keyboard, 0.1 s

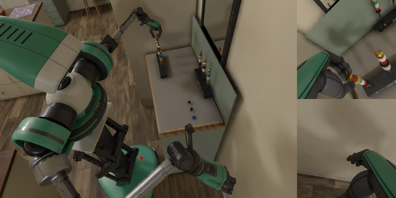R 117 706 184, 0 100 0, 97 0 -23, 96, tips 15 -12 123, 21 106 124, 4 106 125, -13 107 122, -28 104 102. L -62 825 1229, 0 100 0, -100 0 -5, 13, tips 18 -32 124, 24 -65 126, 6 -54 121, -10 -41 63, -22 -39 56. Base. Camera 1865, -11 78 61, 99 14 0

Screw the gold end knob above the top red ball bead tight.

L> q11 z12 thumb 1 -2 0 middle 0 -2 1 ring 0 0 1 little 0 0 1 B 0 0 -0.1
